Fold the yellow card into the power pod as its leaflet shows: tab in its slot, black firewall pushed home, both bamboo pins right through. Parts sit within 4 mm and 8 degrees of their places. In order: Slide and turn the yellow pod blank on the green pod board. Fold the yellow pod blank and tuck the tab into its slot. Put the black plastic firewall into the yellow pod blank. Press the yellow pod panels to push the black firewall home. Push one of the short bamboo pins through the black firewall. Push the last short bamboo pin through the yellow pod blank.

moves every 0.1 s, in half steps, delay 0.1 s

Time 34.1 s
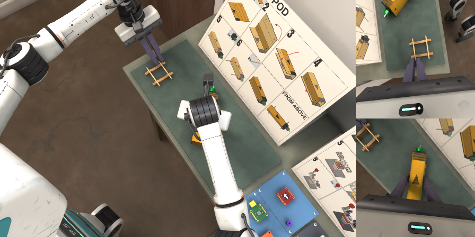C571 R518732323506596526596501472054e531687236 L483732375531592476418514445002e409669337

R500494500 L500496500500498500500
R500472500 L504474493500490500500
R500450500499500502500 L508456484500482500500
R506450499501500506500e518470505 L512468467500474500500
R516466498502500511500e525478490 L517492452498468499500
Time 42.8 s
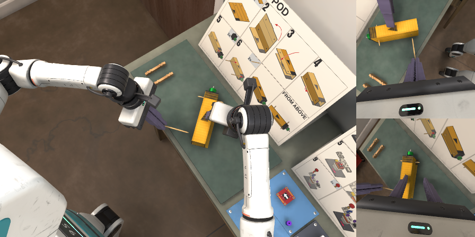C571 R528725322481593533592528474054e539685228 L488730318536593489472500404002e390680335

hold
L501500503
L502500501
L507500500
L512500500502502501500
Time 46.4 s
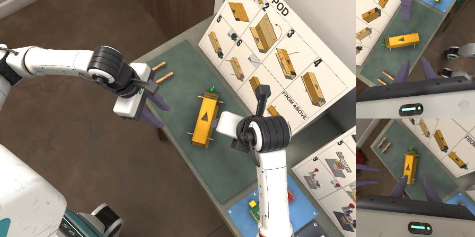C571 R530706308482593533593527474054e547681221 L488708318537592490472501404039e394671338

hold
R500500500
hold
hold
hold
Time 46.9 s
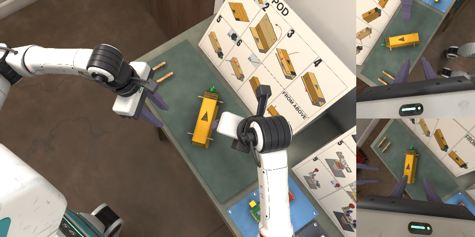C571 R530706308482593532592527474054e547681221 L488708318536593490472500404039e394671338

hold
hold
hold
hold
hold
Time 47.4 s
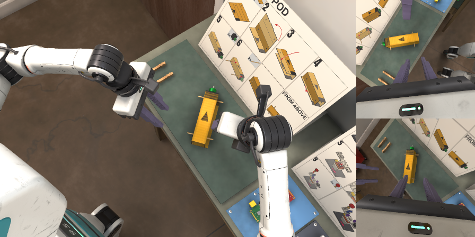C571 R530706308482593532592527474054e547681221 L488708318536593490472500404039e394671338

done
